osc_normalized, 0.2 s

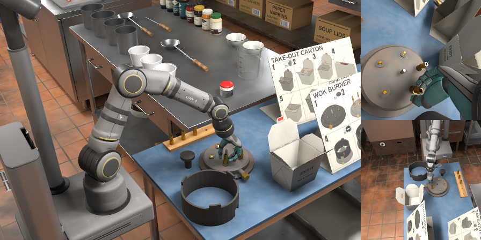R 491 -60 951, -32 17 -93, 82 -43 -37, 24, tips 12 21 104, 20 58 105, 5 57 105. Base. Camera -234 -1020 1906, 42 72 -55, 85 -53 -5

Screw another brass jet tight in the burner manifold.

[-0.002, 0.000, 0.005, 0.003, 0.000, 0.699, 0.42, 0.000, 0.000, 0.000, 0.000, 0.000, 0.000, 0.000, 0.000, 0.000, 0.000, 0.000, 0.000]
